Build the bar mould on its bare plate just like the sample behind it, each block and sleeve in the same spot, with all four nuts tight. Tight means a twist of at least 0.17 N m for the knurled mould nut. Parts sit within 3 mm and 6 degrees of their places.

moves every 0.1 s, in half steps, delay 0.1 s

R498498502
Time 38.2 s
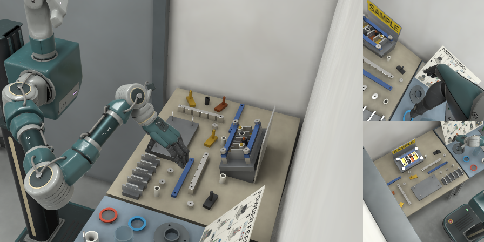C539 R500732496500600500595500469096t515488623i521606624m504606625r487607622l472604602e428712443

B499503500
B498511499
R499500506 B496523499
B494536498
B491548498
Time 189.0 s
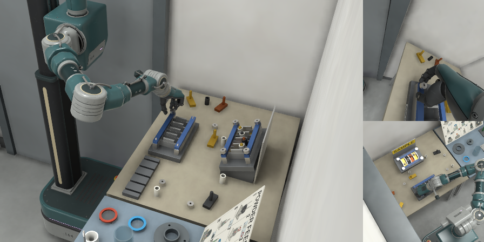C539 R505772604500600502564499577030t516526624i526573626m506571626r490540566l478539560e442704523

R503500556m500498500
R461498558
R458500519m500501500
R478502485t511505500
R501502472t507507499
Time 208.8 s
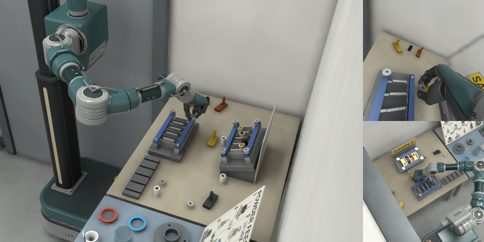C539 R519766585501600501571499570014t515532624i525560626m507562625r490543556l478541551e434707519

R399500436499490503500e389500463
R401504437501492502500e386504471
R408506439501492502500e391504479
R426514452e413500488
R448524468499494503500
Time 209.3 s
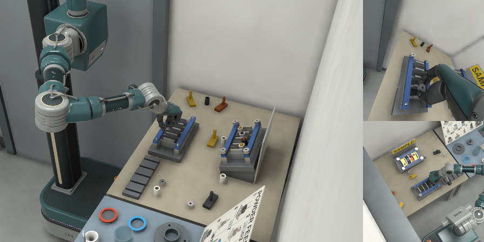C539 R495766569501600500566499575014t515532624i525560626m507562625r490543556l478541551e408708512

R473520484
R490508495500498500500
hold
hold
hold
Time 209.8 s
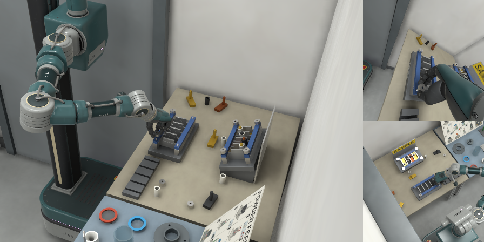C539 R490770566501600500564499577014t515532624i525560626m507562625r490543556l478541551e404708512

R498506501501500502500
R496512501
R496516501
R498512501
Rt503512496i498492497
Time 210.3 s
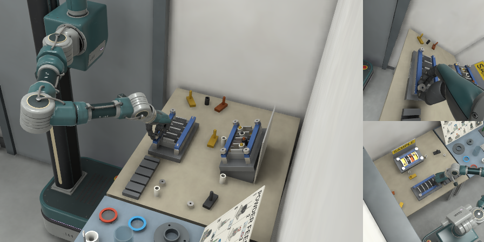C539 R490772566500600501564499577014t515532624i525560626m507562625r490543556l478541551e404709512

R499502503
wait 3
Rt501506499i499496499m500497499
Rt500500501i500499500m500499500
Rt500499500i500501500m500501500
Rt500499500i500502500m500502500
Rt500498499i500502499m500503499
Rt500497500i500503500m500503500
Rt500496500i500504500m500504500
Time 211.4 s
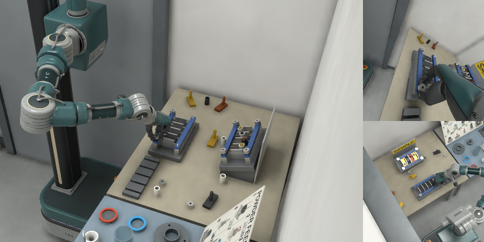C539 R490773566500600501564499577020t515529624i525563625m507566625r490543556l478541551e404709512

Ri500504500m500502500r500499501l500500501
Ri499503500r500498504l500499503
Rl501497504
Rr500498506l501498505
Rr500499504l500499503
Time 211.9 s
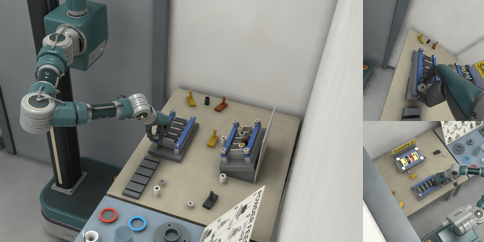C539 R490773566500600501564499577026t515526624i524567626m507568625r490541559l478539554e404709512

Rl500500502
Rr500500502l500500502
Rr500500502
R494498502r500500502l501500502
R474496505r500500502l501500502
R460494501
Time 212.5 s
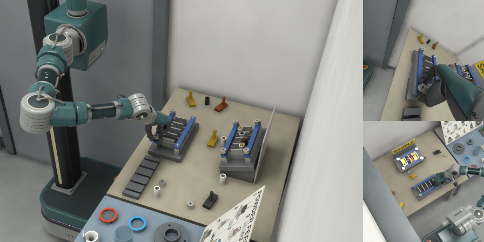C539 R488772566500600501564499577026t515526624i524567626m507569625r490540565l479539559e403709512

R493494481m500499500
R539498461m500494499
R564500482m499490498
R552502522m499490498
R503500556i499495499m499498500
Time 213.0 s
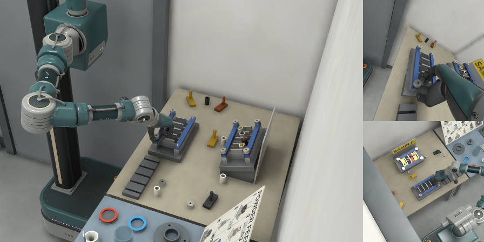C539 R494772564500600501564499577026t515526624i524568626m506566625r490540566l479539560e408709512

R458498560i500499500m500501501
R433496522
R441498483t509507500m500502500
R496498446e472494499
R546502445t501501500e523496500
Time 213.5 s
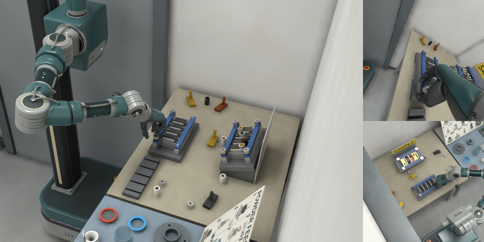C539 R485772566500600501564499577029t516526625i524567626m507573627r490540566l479539560e400709512

R570502477t499500500
R552502522m499491498
R501498557i499496499m500498500
R455496558
R433498522m500501500
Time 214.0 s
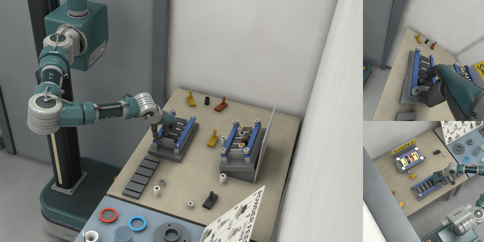C539 R492772569500600500564499577032t507520625i524567625m506567625r490540566l479539560e407709512

R443500482t510507500
R496500448t504504499i500501500
R546500443t501501500
R568502478t499500500e556498501
R552502522i499496499m499491498e556496503
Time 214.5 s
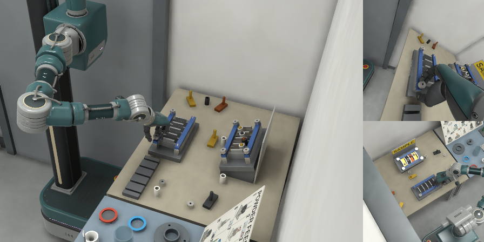C539 R492772562500600501564499577028t516526625i525571626m506569626r490540566l479539560e405709512

R501500557m500498500
R455496558
R433498522m500501500
R443498484t509507500
R496500448
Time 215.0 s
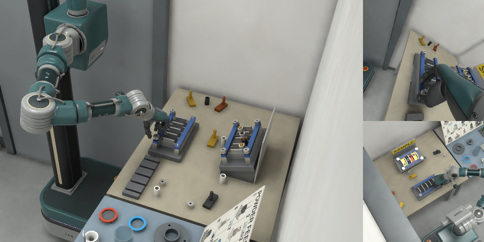C539 R485772568501600501564499577026t514526625i524567625m506567625r490540566l479539560e401708512

R546500443t501501499
R568502478
R552500522t499499500m500492498e554498502
R501500557m500498500e526494501
R457496558
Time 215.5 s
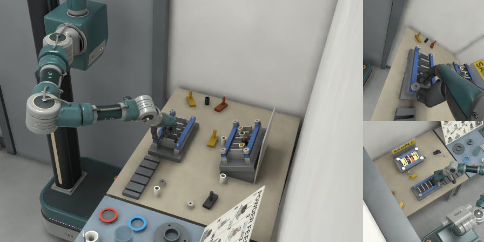C539 R495772567500600501564499577027t513525624i524567625m506567625r490540566l479539560e409708512

R433498522m500501500
R443500482t509507500
R496500446
R546500443
R567502478t500501500m499493499
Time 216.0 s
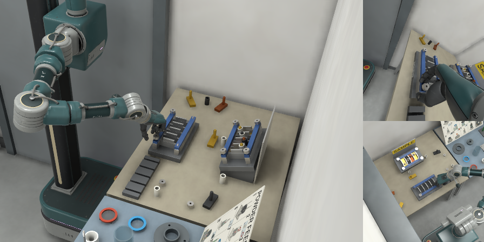C539 R488772564500600501564499577031t516526625i525571626m507574627r490540566l479539560e402708512

R552502522t499500500m499491498
R501500557m500498500
R458496560e487490498
R433498522m500501500
R443498484t510507500
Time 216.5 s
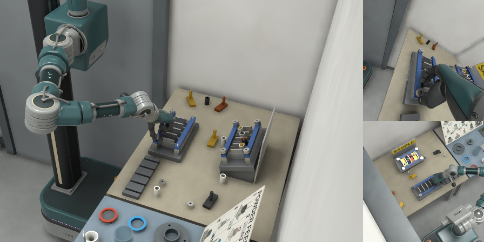C539 R488772570500600501564499577029t512523625i524567625m506567625r490540566l479539560e405708512

R496500446t504504499
R546500443t501501499
R568502478t499500500
R552502522m499491498
R501500557m500498500
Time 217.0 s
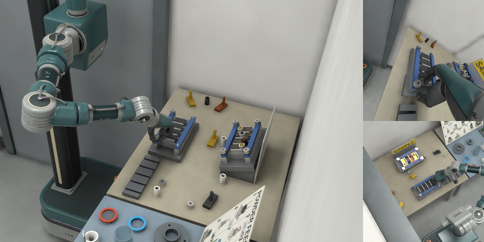C539 R495773565500600501564499577025t515526624i524567625m506566625r490540566l479539560e408709512

R455496558
R433496522m500501500
R443498484t510507499m500501500
R496500448t504503499
R546502443t501501500e523496500
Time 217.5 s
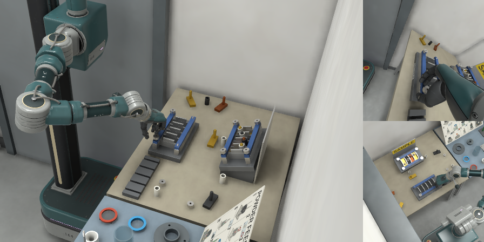C539 R485772566501600501564499577028t516527624i524567625m507573627r490540566l479539560e400708512

R567502478
R552500522m499492498
R501500557t499500500m500498500
R460496561
R454496544m500501500
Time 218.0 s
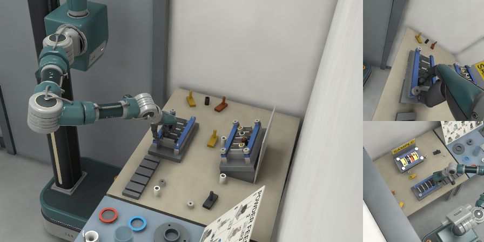C539 R492773569500600500564499577032t507520624i524567625m506567625r490540566l479539560e408708512

Rt510507500
R497500510t505506499
Rt501502500
Rt499500500
hold
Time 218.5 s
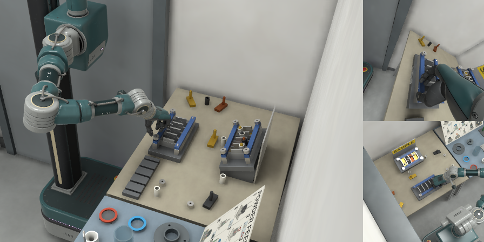C539 R489772572500600501564499577025t516527624i524567625m506568625r490540566l479539560e407708512

hold
R496498501
hold
hold
hold
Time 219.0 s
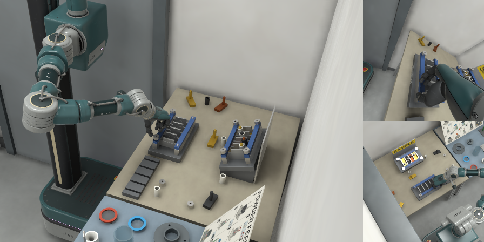C539 R489772572500600501564499577025t515527624i524567625m506568625r490540566l479539560e406708512

R479500482
R466500459
R496500440
R543498447
R567500480m499492498e553496500
R554502521m499489498
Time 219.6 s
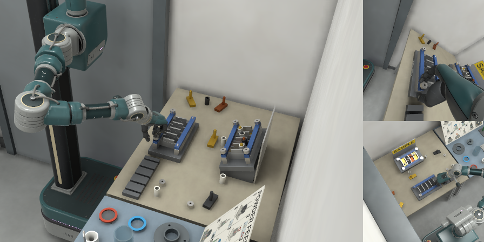C539 R492772563500600501564499577029t515527624i525572626m507569626r490540566l479539560e405708512

R504500554i498495499m500497499
R457498558i499499500m500501500
R433496522m500502500
R441498485t509506500
R496500448t503503499
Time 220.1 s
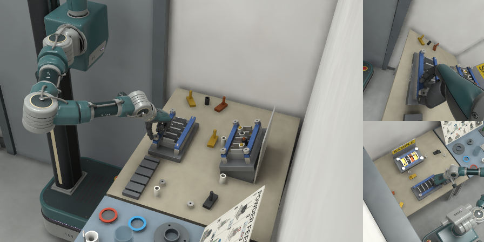C539 R486772569501600501564499577027t514525625i523567625m506567625r490540566l479539560e401708512

R546502445t501501500
R568502478t499500500m499493499e556498501
R552502520m499490498e556496503
R501500557m500498500e526492501
R456496560e485496499
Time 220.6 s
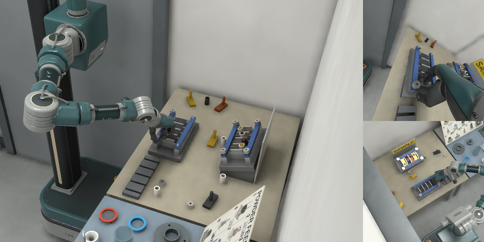C539 R495773565500600501564499577025t515526624i523567625m507566625r490540566l479539560e409707512

R433496522
R443498482t509507500
R496500446t503503500
R546500445t501501500
R570502477t499500500
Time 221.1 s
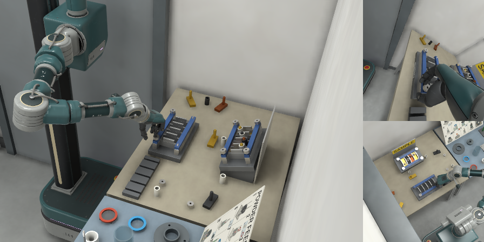C539 R486772565501600501564499577030t516526625i523567625m509576627r490540566l479539560e402707512

R554504519m498490498
R500502555m499498499
R456496560
R434496523m500501500
R443498482t509507499
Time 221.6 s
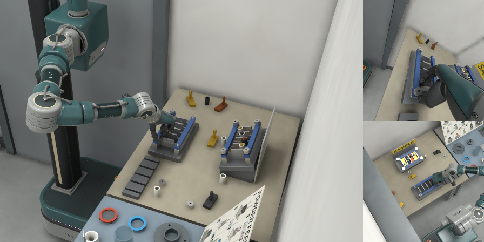C539 R489773570500600501564499577031t510521625i523567625m506566625r490540566l479539560e404708512

R496498446t503504499e472496499
R546500443t501501500e523492500
R570502477e556494501
R554504519m499490497
R502504554m500498499
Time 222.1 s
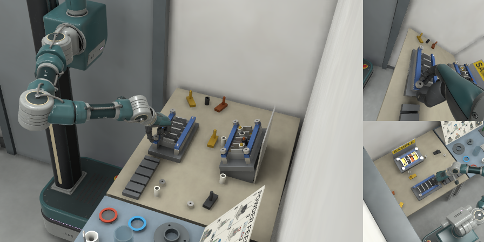C539 R494773564500600501564499577026t515526624i523568625m506567625r490540566l479539560e408707512

R457496558
R434496523t502501500m500501501
R441498485t509506500
R494500449
R546500443t501501500
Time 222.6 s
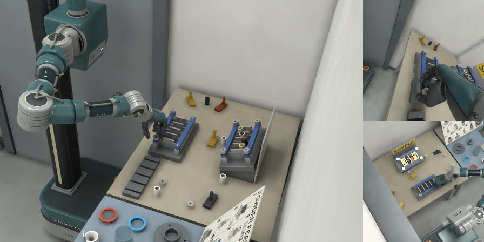C539 R484772567501600501564499577027t515526625i523567625m507570626r490540566l479539560e400707512

R568500478
R554500519t499500500m499490497
R502500554m500498499e526494501
R457498558e485494499
R434496523e450492497
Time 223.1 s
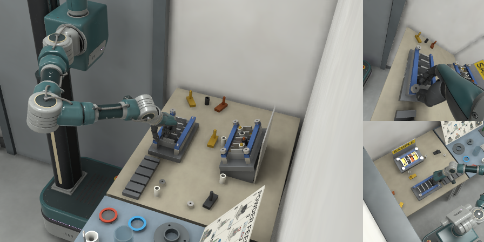C539 R493773568500600501564499577027t508524624i523567625m506566625r490540566l479539560e407707512

R440498485t511505500m500501500e435498498
R496498448
R546502443t501501500
R570502475
R554504519m498491498
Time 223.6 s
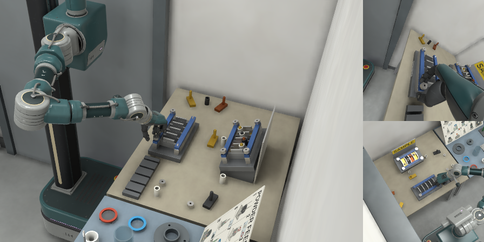C539 R490771563501600501564498577029t516527625i525571626m507571626r490540566l479539560e405707512

R501506557m500498500
R459498559
R456498520
R478502485t512505500
R503502471t505505499
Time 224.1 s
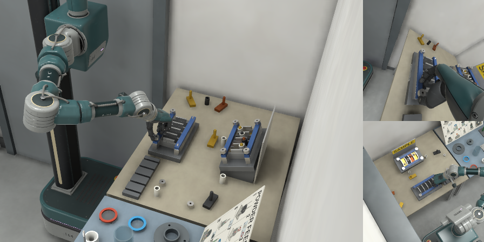C539 R489773568501600501564499577026t515525625i523567625m507567625r490540566l479539560e405707512

Rt501501500
Rt499500500
R499498503
hold
hold
hold
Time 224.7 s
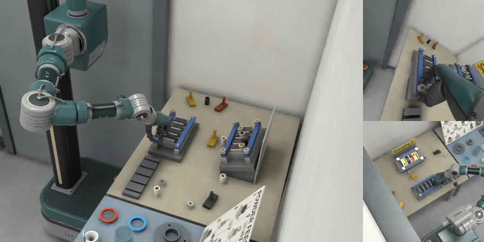C539 R490773566500600501564499577025t515527624i523567625m507567625r490540566l479539560e404707512

hold
hold
R501500504
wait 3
R499500503498492501500t500503500i500498500m500497500
R501500502500486500500t500505500i500496500m500495500
R501500504500488500500t500505500m500495500
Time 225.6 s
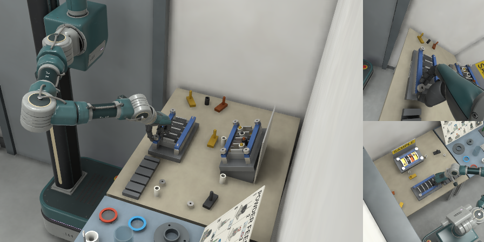C539 R490773566500600500562500579023t515528624i523566625m507566625r490540566l479539560e406708512

Rt500505500i500496500m500495500
Rt500499500i500496500m500495500
Ri500495500m499500500
Rt500506498i500498499m500497498
Rt501517495i499496498m499494497r500500498l500501498
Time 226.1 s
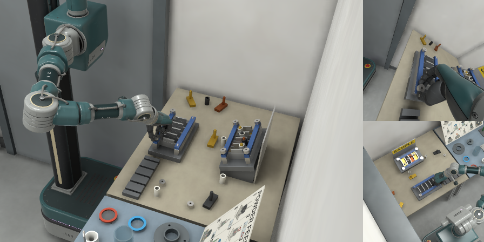C539 R490773566500600501559499581016t515530624i524561625m506561625r490540566l479539560e406708512

Rt502524492i499492497m500490496r500500497l500500497
R499498503500516500500t502519494i499493498m500492497l501500497
R499500503500544500500t501517495r500500497l501500497e476492498
R497500503500568500500r500500497
R497500503499576498500l500500498
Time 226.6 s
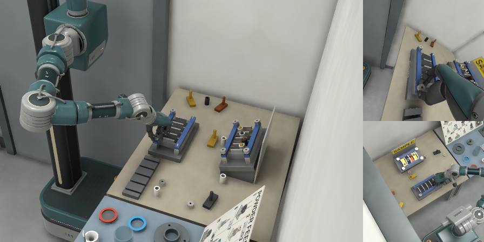C539 R490773566500600501581500558013t512533624i524560625m507562626r490540561l479539555e403707512

R498500505499570498500t505516495m499490496r500500497l500500498
R499500503500546500500t508517494m499488495l500500498
R501498502500522500500t509520493i498493497m498487494r500501497l500501498
Rt510522492i498492497m498486494l500501498
Rt510523491m499485493
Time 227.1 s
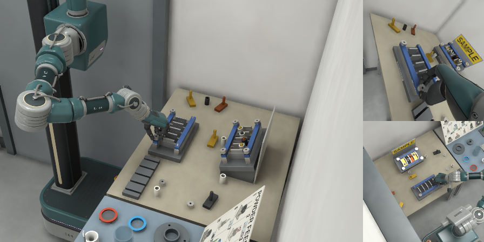C539 R490773566500600501594499534012t511533624i524560625m505561625r491541557l479540552e401707512

Ri498491496m500487494r499501499l500501499
R499500503500514500500t510523491
R499500503500540500500
R499498503500562500500t510523492i498490497r500501499l500501499
R499498504500572500500
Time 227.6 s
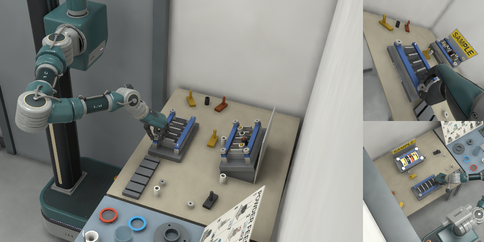C539 R490773566500600501599500513012t512534624i524561624m506561625r490542557l478541551e402708512

R499498504500558500500
R500498506500532500500t512523492i497488496r500501500
hold
Rt514523491
hold
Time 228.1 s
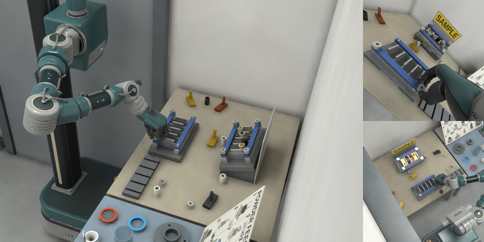C539 R490774566500600501599500486012t511533624i524561625m507560625r490543556l478542551e407710512

R499498504500504500500t515524491
R498500505500524500500
R499500504500548500500
R500500506500562500500
R499500504498564501500t505523491
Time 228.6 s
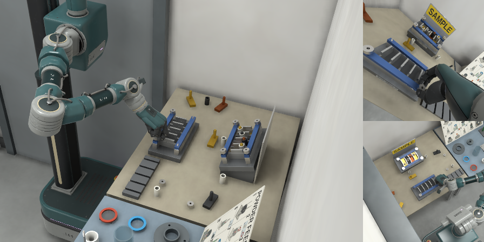C539 R490774567501600501592500461006t526538623i523558624m506561625r490543556l478542551e414712513

R496500501498542501500t495516493m499485493
Rt491507497m499488495
Ri499494498
R491498503499500503500
Ri499492497m500488495
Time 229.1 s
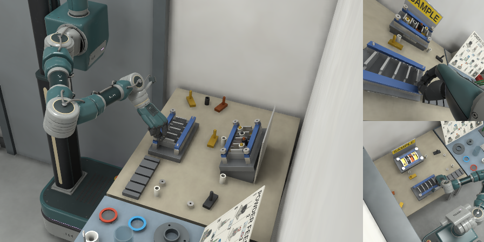C539 R491774567501600500583499444000t527551618i523557624m506559625r490543556l478542551e420714514

hold
R490500501t492503499i499493497m499489495l500500501
Rt492491503i500500499m499497498r500498504l501499503
Rt490478506i501508501m499506500r500497508l501498507
Rt489474506i501510501m500509500r500498506l500498504
Rt488472507i501509501m500509500l500499502
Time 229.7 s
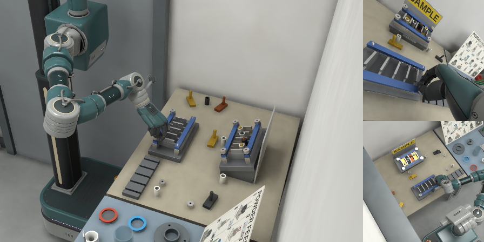C539 R491773567501600500583499444000t527548618i523562625m506563625r490540562l479540555e420714514

Rt486472505r500500502l500500502
Rt489483502m500502500r500500502
Rt498498500r500500502
Rt502505500m500499500r500500502l500500502
R499498504500500500500
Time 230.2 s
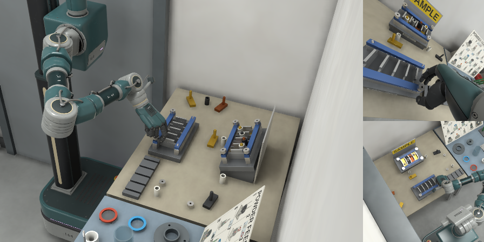C539 R490774566500600500583500444035t512519625i524569625m506570625r490540565l478540558e419714514

R499498503
Rl501499501
hold
R500496500500498500500t500499500i500501500m500502500
R501480491500490500500
R503466478500478500500
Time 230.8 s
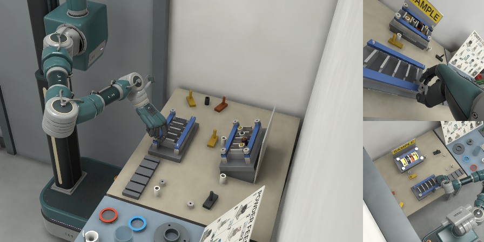C539 R490773566500600501584501446031t515524625i524570625m506570625r490540566l479539560e418713514

R508466451500456500500
R512480426501434502500e387464487
R514488414500426500500
R514492421499430498500
R512498428499438498500
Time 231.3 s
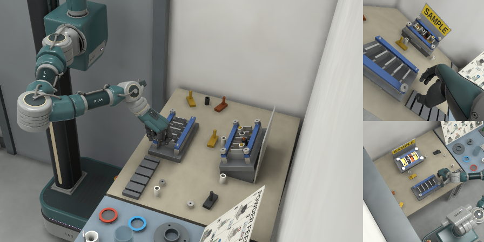C539 R492768551499600500599501488032t515523625i524570625m506571625r490540566l479539560e397707512

R514500431499440498500
R512502432500440500500
R512506432500440500500
R513510434502440499500
R511526441501444497500
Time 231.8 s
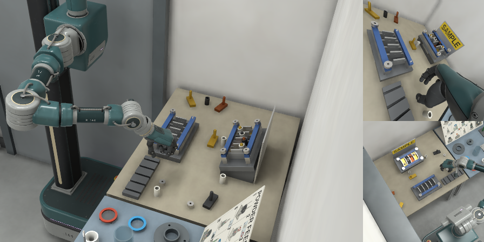C539 R496768533499600500592500539032t515523625i524570625m506571625r490540566l479539560e396707512

R510552452501452497500
R506570468499466498500
R501568485
R497548499497494499500e515510501
R497524503
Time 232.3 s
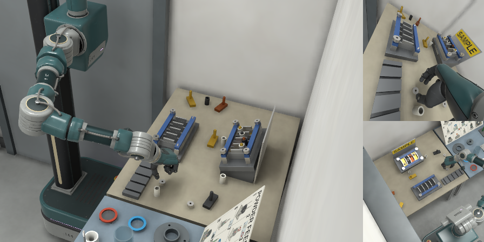C539 R498783523501600501577499564032t515523625i524570625m506571625r490540566l479539560e403712512

hold
hold
hold
hold
R499508503
R498518501
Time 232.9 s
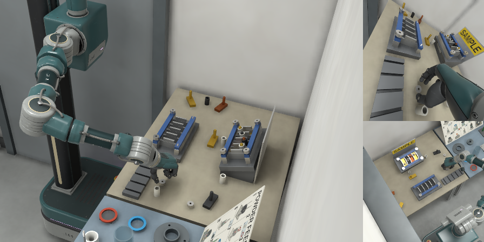C539 R498785523501600500577499564032t515523625i524570625m506571625r490540566l479539560e404711512

R499526503
R499524503
R499516503
hold
hold
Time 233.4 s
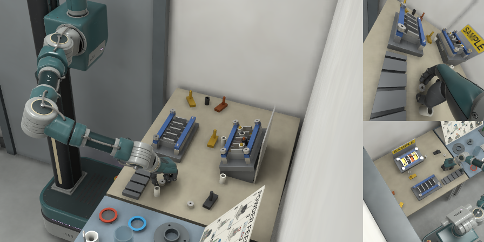C539 R498789523501600500577499564032t515523625i524570625m506571625r490540566l479539560e405713512

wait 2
Rt500506500i500495500m500496500
hold
Rt500506500i500495500m500496500
Rt500505500i500494500m500495500
Rt500505500i500495500
Rt500505500i500494500m500495500
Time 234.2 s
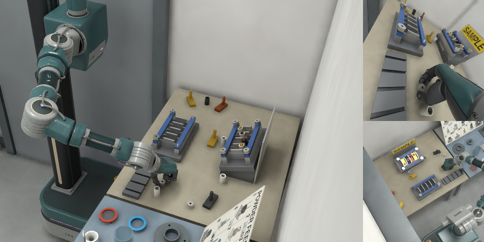C539 R498789523501600500577499564017t515531625i524562626m506564625r490540566l479539560e405713512

Rt500500499i499499499m500495500
Rt500500499i499500499m500498500
Rt501507498i499496499m500499499r500500499l500500499
Rt501513497i499494499m500499499r500500497l500500498
Rl501500497
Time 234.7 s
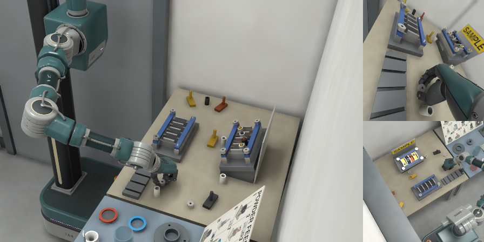C539 R498789523501600500577499564016t515531624i524562626m506562625r490540566l479539560e405713512

Rt501510498m500497499r500500497
Rt501509498i499493498m500496498r500500497l501500497
Rr500500497
Rr500500497l500500498
Rt501510497r500500497l500500498
